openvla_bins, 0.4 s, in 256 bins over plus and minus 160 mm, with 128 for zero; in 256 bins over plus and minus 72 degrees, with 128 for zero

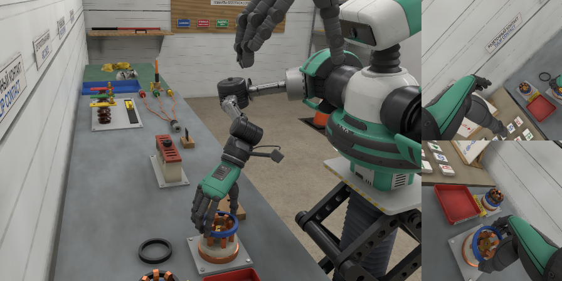R 23 191 834, -2 93 38, -67 27 -69, 85, tips 15 -2 124, 21 98 125, 4 98 125, -12 93 122, -28 94 107. L 98 -104 423, -2 92 39, 99 -3 12, 96, tips 15 12 123, 21 -106 124, 4 -106 125, -13 -107 122, -28 -104 102. Base. Camera 591, 2 -92 -39

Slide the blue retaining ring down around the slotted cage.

128 138 132 128 128 128 187 128 128 128 128 128 128 128 128 128 128 128 128 128 128 128 128 128 128 128 128 128 255 128 128 128 128 128 128 128 128 128 128 128 128 128 128 128 128 128 128
